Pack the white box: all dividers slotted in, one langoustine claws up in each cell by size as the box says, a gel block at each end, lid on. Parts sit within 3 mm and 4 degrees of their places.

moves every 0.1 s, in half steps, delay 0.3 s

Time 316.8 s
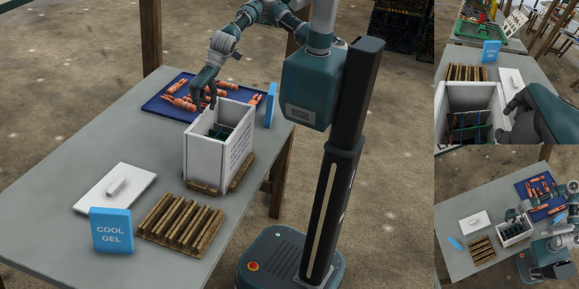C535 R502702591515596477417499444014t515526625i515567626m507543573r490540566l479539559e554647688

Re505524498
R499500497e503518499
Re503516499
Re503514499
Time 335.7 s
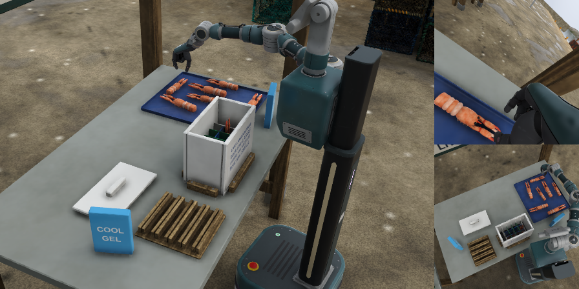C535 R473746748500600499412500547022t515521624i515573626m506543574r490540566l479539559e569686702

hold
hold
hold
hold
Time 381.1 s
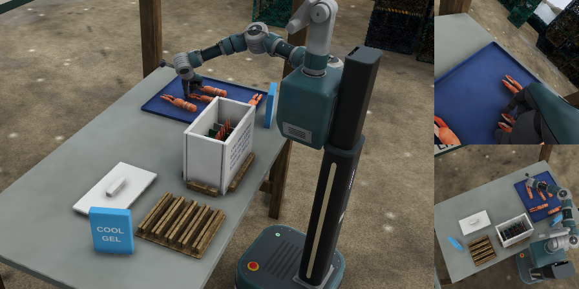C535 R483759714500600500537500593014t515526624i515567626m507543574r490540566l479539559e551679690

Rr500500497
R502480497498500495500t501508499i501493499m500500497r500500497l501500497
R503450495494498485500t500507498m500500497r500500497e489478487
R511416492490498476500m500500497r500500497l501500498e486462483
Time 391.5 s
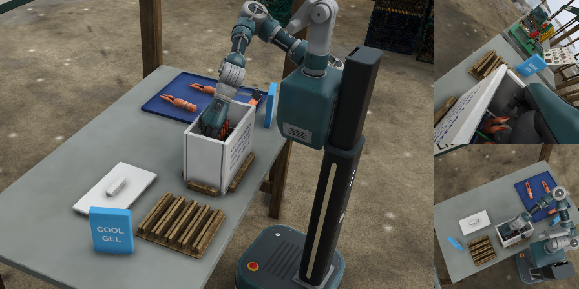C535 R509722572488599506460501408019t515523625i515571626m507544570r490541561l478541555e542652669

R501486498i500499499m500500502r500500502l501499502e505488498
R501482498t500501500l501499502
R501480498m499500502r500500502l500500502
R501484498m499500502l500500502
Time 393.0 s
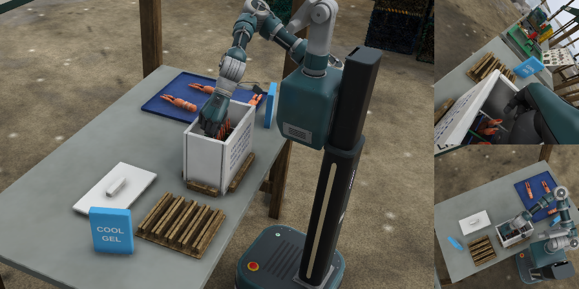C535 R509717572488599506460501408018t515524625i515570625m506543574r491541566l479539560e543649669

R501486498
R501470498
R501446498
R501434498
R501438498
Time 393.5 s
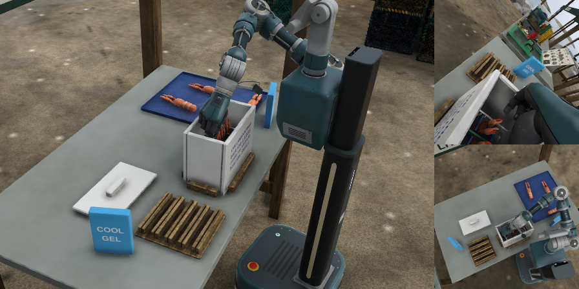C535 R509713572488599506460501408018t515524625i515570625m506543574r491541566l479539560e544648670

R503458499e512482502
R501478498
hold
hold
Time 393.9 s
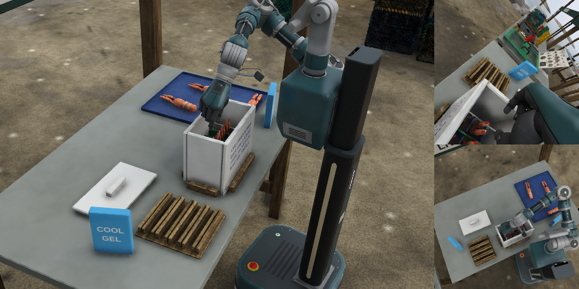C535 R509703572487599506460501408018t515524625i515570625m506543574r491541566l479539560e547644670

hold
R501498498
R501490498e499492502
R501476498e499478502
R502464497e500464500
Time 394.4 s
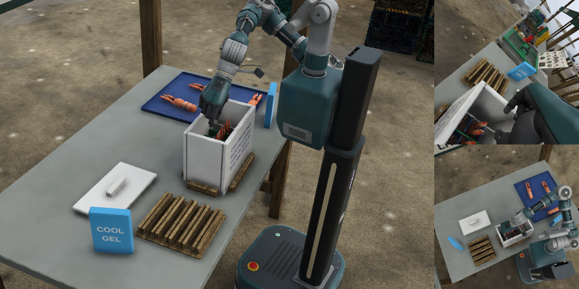C535 R509702572488599506460501408018t515524625i515570625m506543574r491541566l479539560e547644670

R502454497e500458500
R501444498e502454501
R501446498e501454503
R501450498e500456500
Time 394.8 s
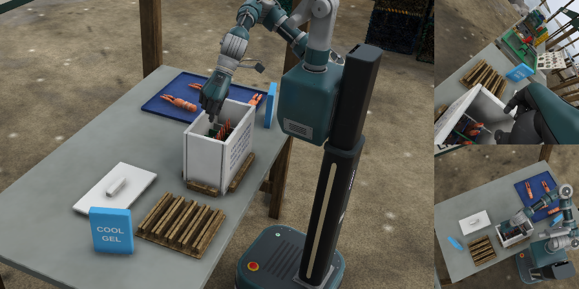C535 R509695572488599506460501408018t515524625i515570625m506543574r491541566l479539560e547637670

R501458498e499458502
R501458498e499458502
R501458498e499456502
R501454498e500454500
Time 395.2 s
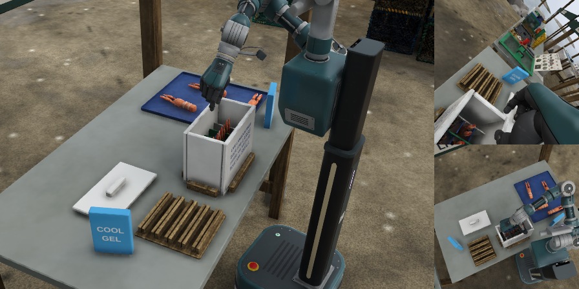C535 R509684572488599506460501408018t515524625i515570625m506543574r491541566l479539560e547628670

R501454498e500456500
R502454497e500458500
R502456497e500460500
R501460498e499460502
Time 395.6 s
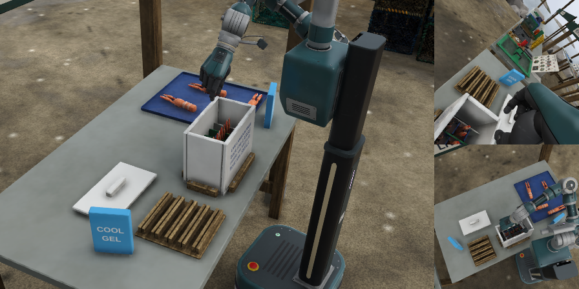C535 R509676572488599506460501408018t515524625i515570625m506543574r491541566l479539560e547618670

R501458498e499458502
R501456498e499456502
R502454497e500456500
R502458497e500458500
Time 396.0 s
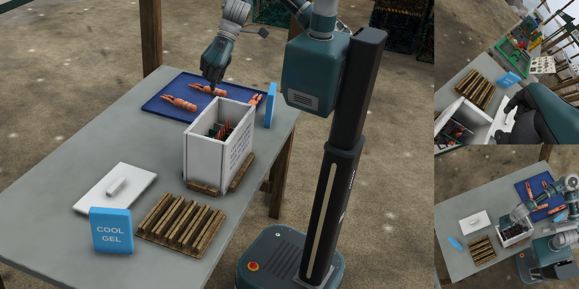C535 R509667572488599506460501408018t515524625i515570625m506543574r491541566l479539560e547610670

R501466498e497462501
R501478498e497470501
hold
hold
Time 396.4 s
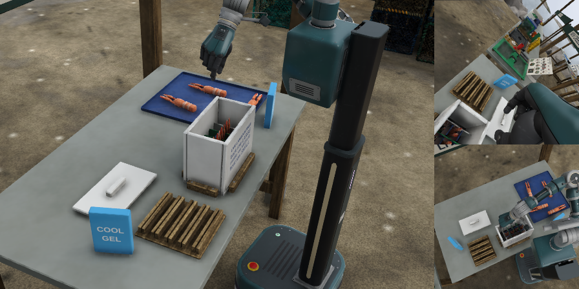C535 R509659572487599506460501408018t515524625i515570625m506543574r491541566l479539560e547601670

hold
hold
hold
B502496504
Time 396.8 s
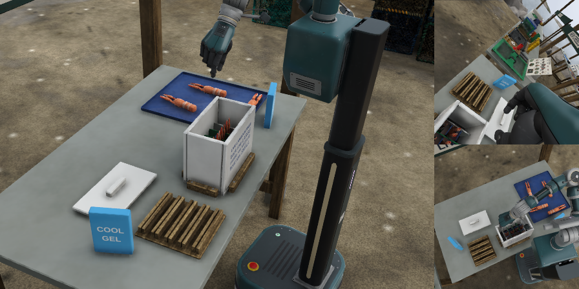C535 R509658572488599506460501408018t515524625i515570625m506543574r491541566l479539560e547599670

B506487515
B512474531
B517462546
B522453556
B525448562
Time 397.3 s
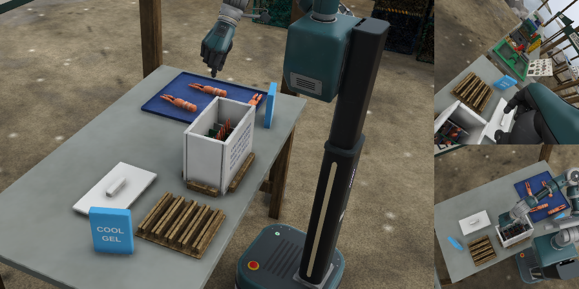C535 R511658573487599506465501406018t515524625i515570625m506543574r491541566l479539560e545599673

B526447564
B525451561
B521457554
B516466542
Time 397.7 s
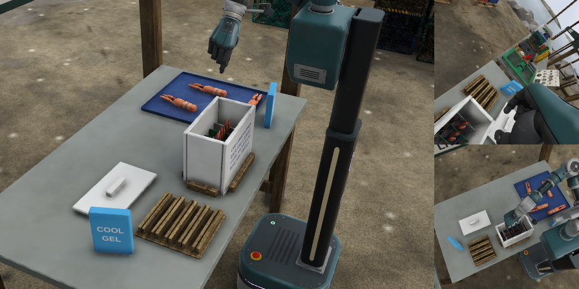C535 R516658582487599503479501402018t515524625i515570625m506543574r491541566l479539560e533599685

B510478528
B505491512
hold
hold
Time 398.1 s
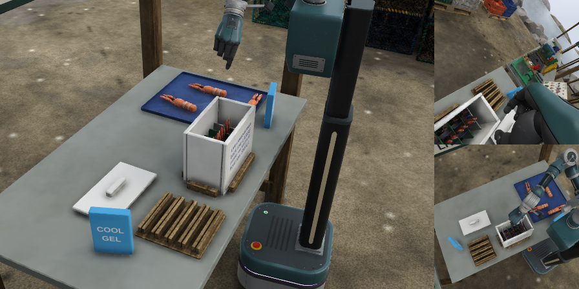C535 R519658588486599502492501400018t515524625i515570625m506543574r491541566l479539560e523599692

hold
hold
hold
hold
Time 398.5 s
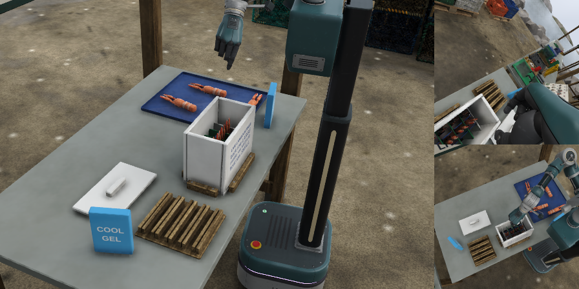C535 R519658586486599502492501400018t515524625i515570625m506543574r491541566l479539560e523599692

hold
hold
R497500510500508500500t500497500i500503500
R490500526500518500500
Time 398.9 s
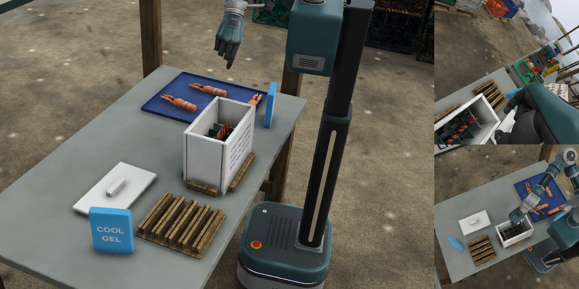C535 R519658587486599502492501400018t515524625i515570625m506543574r491541566l479539560e523599692

R477500554500532500500
R470500575501544498500
R463500591499554497500
R460500597499558497500e550476567
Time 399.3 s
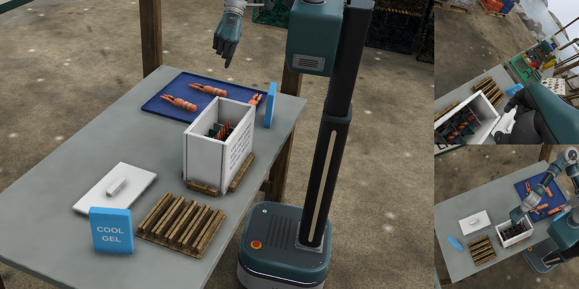C535 R516658592487599503481501402022t515521625i515573625m506543575r491541566l479539560e525597697

R458500596498560499500e553476562
R459498594500560500500
R458500596501560498500
R456500595499560497500
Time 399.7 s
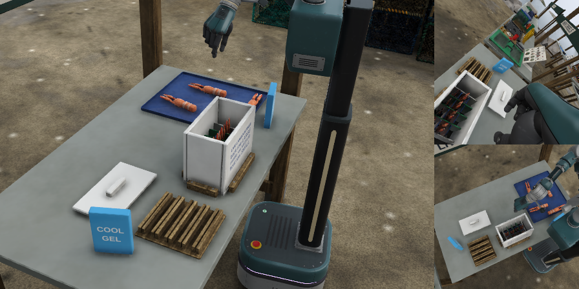C535 R508658612491599506445500417022t515521625i515573625m506543575r491541566l479539560e535593710

R456500595498560499500
R458500596500560500500e540496536
R460500597500560500500e537496532
R459502594500560500500e530500528
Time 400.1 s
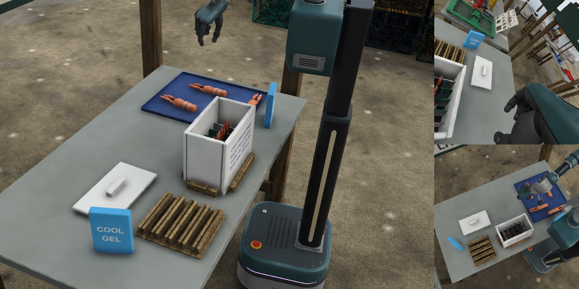C535 R500658632495600508415500447022t515521625i515573625m506543575r491541566l479539560e543592720

R462508593498560499500e523504524
R464516592498560499500e519506520
R470524591500560500500
R475530589500560500500
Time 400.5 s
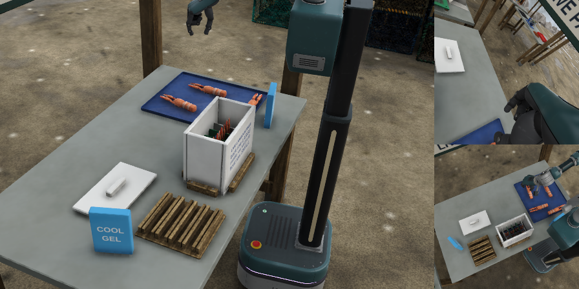C535 R491659652499600508401500486022t515521625i515573625m506543575r491541566l479539560e550592726

R482540586500558500500
R484548585499558502500
R490558584499560502500e493522512
R495566579499560502500e489524508
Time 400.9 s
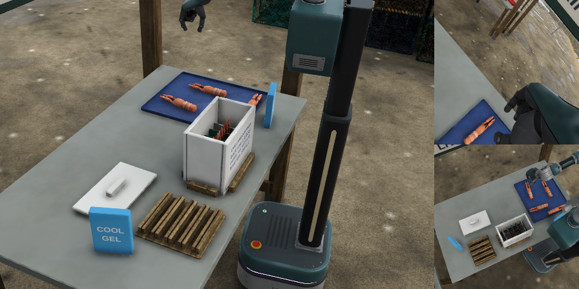C535 R486665671503600506404501527022t515521625i515573625m506543575r491541566l479539560e552595730

R501576576499560502500e485532510
R504584575499560502500e482542513
R507590577500560500500e479566521
R511596575500560500500e482576524
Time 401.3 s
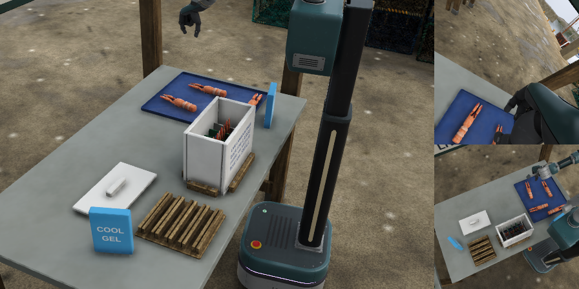C535 R485678688503600503423501564022t515521625i515573625m506543575r491541566l479539560e550600732

R511598575501560503500e485582523
R512596573501560503500e491584525
R512596573501560503500
R512596573501560503500
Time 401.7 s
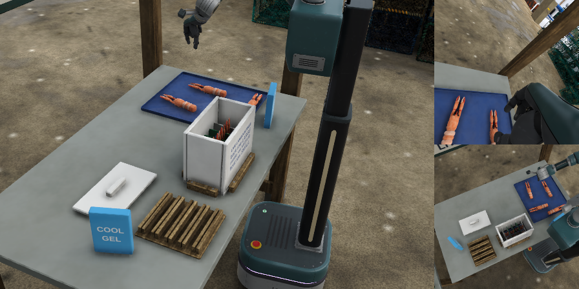C535 R486697704504600501456501590022t515521625i515573625m506543575r491541566l479539560e546614737

R511596575501560503500e499578513
R512596573501560503500e500578509
R514598574501560503500
R512596573501558503500
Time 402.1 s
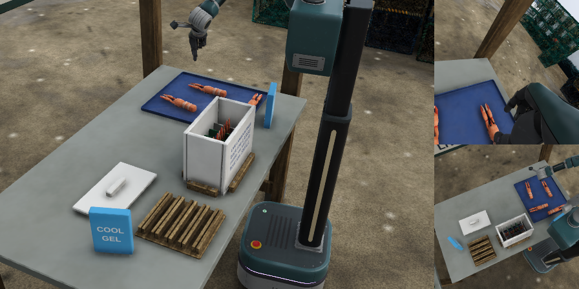C535 R488717719502600500496500600022t515521625i515573625m506543575r491541566l479539560e545630740

R510594565501552503500
R509590553502544501500
R506572531502526501500
R503548511500512500500
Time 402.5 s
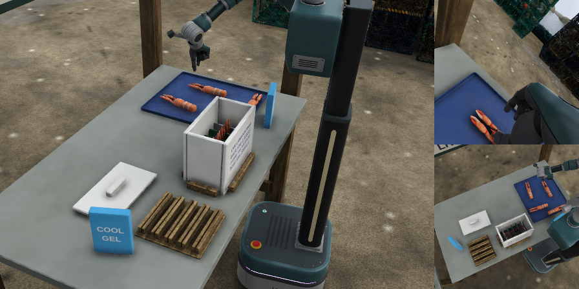C535 R490737734500600500535500593022t515521625i515573625m506543575r491541566l479539560e544644740

R502522501
R501506498
Re497496496
hold
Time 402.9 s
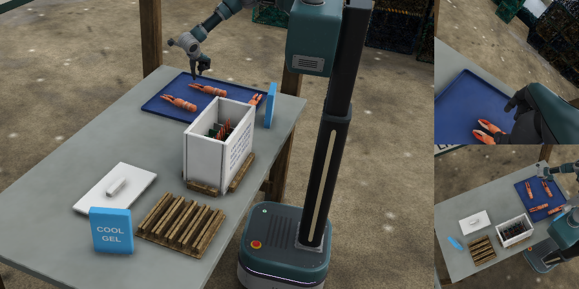C535 R491748738501600500547500588022t515521625i515573625m506543575r491541566l479539560e543651737

hold
hold
hold
hold
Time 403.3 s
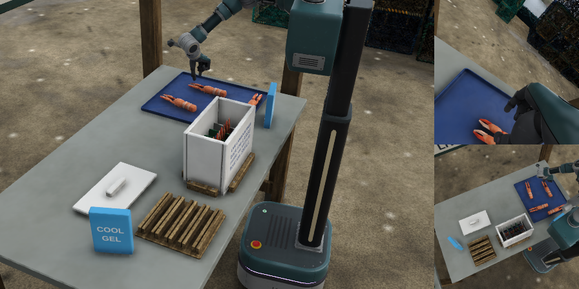C535 R491748738500600500547500588022t515521625i515573625m506543575r491541566l479539560e542651737

R502496497
hold
R500496496
hold
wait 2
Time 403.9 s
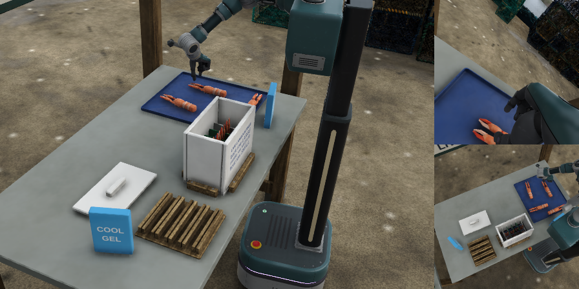C535 R491748738500600500547500588022t515521625i515573625m506543575r491541566l479539560e542651737

R492506498
R481518496
R471534495500498500500
R467544493
R478542495
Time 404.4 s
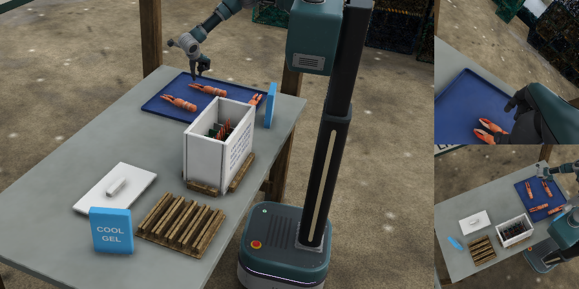C535 R490749738500600500547500588022t515521625i515573625m506543575r491541566l479539560e541652736

R493534496
R503518499
hold
hold
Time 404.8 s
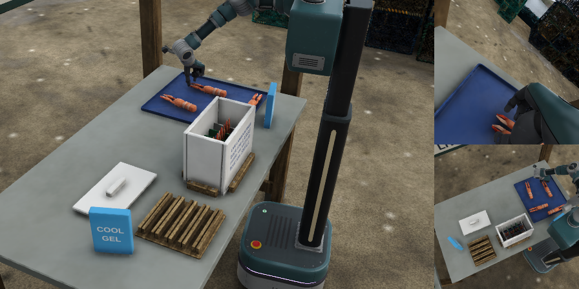C535 R484757737501600500546500589022t515521625i515573625m506543575r491541566l479539560e537658730

hold
Rt500506500i499496500
hold
Ri500495500
Ri501498499
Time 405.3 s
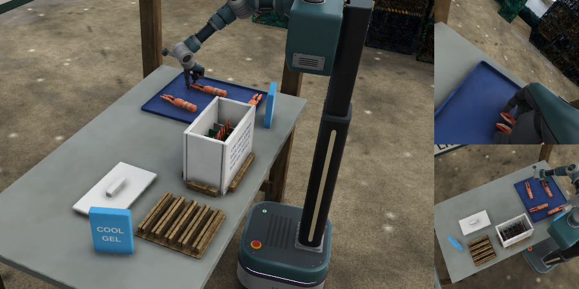C535 R485759737500600500546500589021t515522625i515572625m506543575r491541566l479539560e537659730

Rt500506498i501493498m500500498r500500498l500500499
Rt501510497i501491498m500500497r499500497l501500497
R502476497498500495500m500500497
R505436496491500483500m500500497r500500497l501501497e498462508
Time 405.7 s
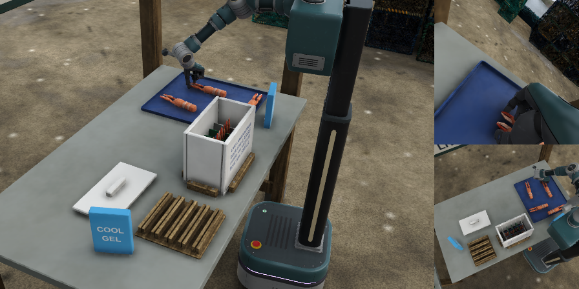C535 R485759737500600500546500589017t515525625i515571625m506543574r491541566l479539560e537659730

R511398492484498471500m500500497r500500497
R527378485479498461500m500500497l500500498
R543378476474500451500m500500497r500500497l500500498
R559384469474500449500e504452509
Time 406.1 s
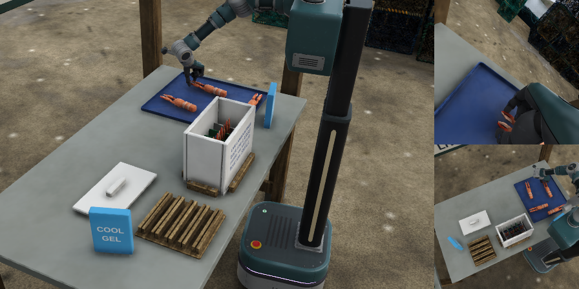C535 R485751737507600496546500589015t515527624i515570625m506543570r490541562l479540556e536653731

R566402464474500451500m500500497r500501497l500501498
R570424461479498456500e503468506
R566450464483498465500t500507499m500500497r500501498l500501498e503470506
R556472469490500481500
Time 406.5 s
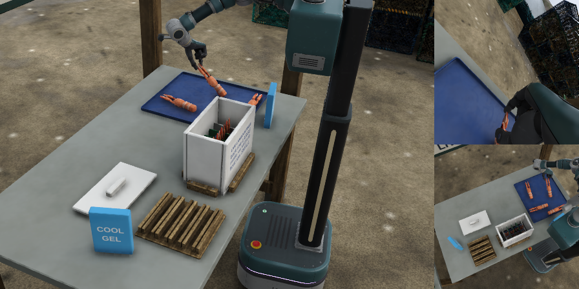C535 R495728732538590480546500589015t515527624i515570625m506543567r490541559l479540554e538643734

R539484479
R525492489499500497500t500508498m500501499r499501499l500501499
R514484492502500501500
R512470491503500506500
